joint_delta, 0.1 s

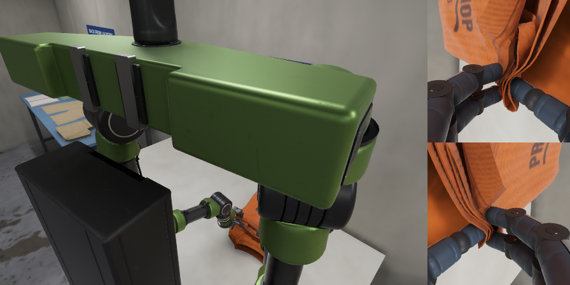R joints -23 -4 82 -8 -64 29, 537 -96 111, 82 -5 -57, 57 -3 82, 0, tips 0 -19 142, 12 -3 145, -12 -6 143. L joints -14 -5 83 -3 -63 11, 547 134 111, 82 -5 -57, -57 3 -82, 2, tips 0 16 142, 12 -4 146, -12 -2 146. Torso joints 840. Base. Camera -230 -293 1017, 70 51 -50, 59 -81 -1

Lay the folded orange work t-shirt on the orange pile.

R498494499508498500500t500518493i500483489m500487491 L497494499498495503498t500481491i500519489m500518489 B500500500
